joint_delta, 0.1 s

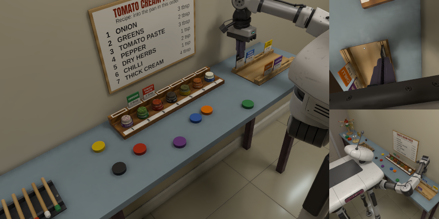R joints 76 105 -78 94 108 -104 111, 681 -231 797, -7 0 -100, 100 0 -7, 3. Torso joints 365. Base. Camera 16 618 1379, 65 -43 -63, -61 -79 -8

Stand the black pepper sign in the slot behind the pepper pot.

R494524509487523493502502 T498 B500500500
